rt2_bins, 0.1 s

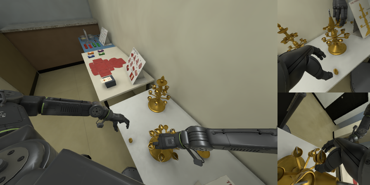R 303 -45 962, 26 10 -96, -40 92 -1, 50, tips 13 8 104, 20 71 106, 6 70 106, -8 34 54, -19 34 49. L 323 199 933, -26 -22 -94, -64 77 0, 50, tips 13 -8 105, 20 -70 105, 5 -71 105, -8 -34 55, -18 -33 50. Base. Camera 130 26 1493, 66 22 -72, 32 -95 0

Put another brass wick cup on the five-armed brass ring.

0 128 128 130 128 128 128 97 128 128 128 128 128 128 128 128 128 128 128 128 129 128 129 128 128 128 128 128 128 97 128 128 128 128 128 128 128 128 128 128 128 128 128 128 128 128 128 128
